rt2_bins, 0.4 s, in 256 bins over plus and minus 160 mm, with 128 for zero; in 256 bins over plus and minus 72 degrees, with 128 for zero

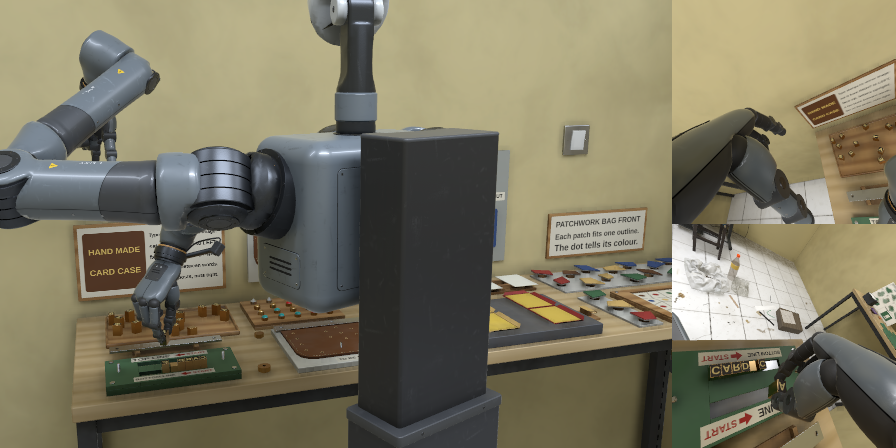R 461 145 83, 9 -8 -99, -41 90 -11, 4, tips 16 32 124, 25 61 125, 6 45 63, -14 42 57. L 570 206 415, 0 0 -100, -100 0 0, 71, tips 17 13 122, 29 -105 124, 6 -44 75, -13 -40 67. Base. Camera -787 705 578, 77 -61 -21, -62 -78 0

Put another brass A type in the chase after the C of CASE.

0 104 155 118 126 127 164 255 128 128 128 128 128 128 128 128 128 128 129 128 128 128 128 128 128 128 67 128 128 128 128 128 128 128 128 128 128 128 128 128 128 128
